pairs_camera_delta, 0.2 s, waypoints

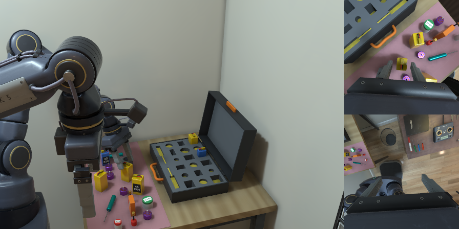R -140 124 641, -1 88 47, 12 47 -87, 110. L -169 171 1342, 30 91 30, -48 41 -78, 50. Base. Camera 1669, 0 -88 -47

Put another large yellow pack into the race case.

R: position x=+0 y=+0 z=+0 rotation rx=+0.0 ry=+0.0 rz=-0.1 | L: position x=+0 y=+12 z=+6 rotation rx=+0.0 ry=+0.4 rz=-0.1 grip=-29
